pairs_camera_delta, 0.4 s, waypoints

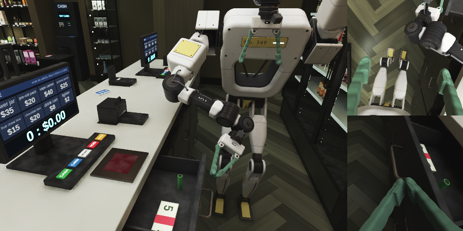R 158 224 837, -54 73 -42, -81 -59 2, 0. L 336 -214 860, 0 90 44, -98 -8 17, 124. Camera 1459, 0 -90 -44

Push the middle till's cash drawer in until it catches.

R: position x=-27 y=+5 z=+9 rotation rx=+0.3 ry=+0.1 rz=+0.3 grip=+1 | L: position x=+0 y=+0 z=+0
